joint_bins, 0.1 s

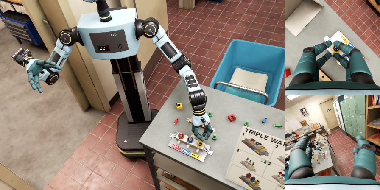R joints 25 38 20 128 -90 71 -82, 475 -214 1408, 65 75 -7, 69 -63 -35, 112, tips 19 -66 131, 19 66 131, -19 66 131, -19 -66 131. L joints 19 35 3 83 30 -78 97, 567 467 992, 44 11 -89, 24 -97 0, 3, tips 19 10 131, 19 -9 131, -19 -11 132, -19 11 132. Torso joints 849. Base. Camera 1210 337 2080, -65 -13 -75, -3 99 -15

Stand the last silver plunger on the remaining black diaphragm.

128 128 128 128 128 128 128 255 128 128 128 128 128 128 128 128 128 128 128 128 129 127 127 125 127 130 127 9 128 128 128 128 128 128 128 128 128 128 128 128 128 128 128 128
